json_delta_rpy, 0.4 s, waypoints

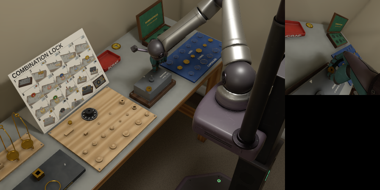R 514 -142 85, 0 1 -100, 44 -90 -1, 17, tips 14 30 124, 24 62 125, 6 63 125, -10 41 57, -21 41 52. Base. Camera -231 985 1272, 41 -57 -71, -81 -59 0

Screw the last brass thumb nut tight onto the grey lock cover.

{"arm": {"position": {"x": 0.1, "y": 0.4, "z": 0.2}, "rotation": {"roll": -0.6, "pitch": 0.2, "yaw": -55.2}, "grip": 0.02, "thumb": {"thumb_x": 3.2, "thumb_y": 17.0, "thumb_z": -5.1}, "index": {"index_x": -1.2, "index_y": -5.8, "index_z": -2.0}, "middle": {"middle_x": -0.2, "middle_y": -8.0, "middle_z": -3.0}, "ring": {"ring_x": -0.1, "ring_y": 0.5, "ring_z": -0.9}, "little": {"little_x": 0.2, "little_y": 0.4, "little_z": -0.4}}, "base": {"forward": 0.1, "left": -0.1, "turn_left": 0.0}}
